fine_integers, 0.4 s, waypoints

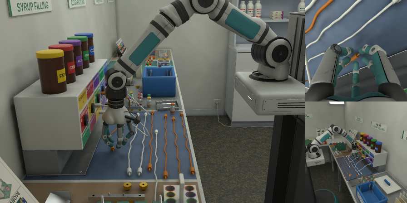R 659 135 847, 4 -4 -100, 100 4 4, 33, tips 0 -25 146, 24 -7 147, 14 20 147, -15 20 146, -23 -8 146. Base. Camera 496 1192 1375, 2 -94 -33, -100 -2 -2
65915,13521,84713,21356,22279,47,3317,0,-2483,14639,2382,-725,14697,1410,1986,14665,-1477,1963,14625,-2317,-758,14620,0,0,0

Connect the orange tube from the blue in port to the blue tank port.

67708,11552,83804,21783,20139,367,3336,0,-2544,14637,2361,-729,14695,1410,1970,14668,-1489,1997,14638,-2326,-772,14616,14,0,1
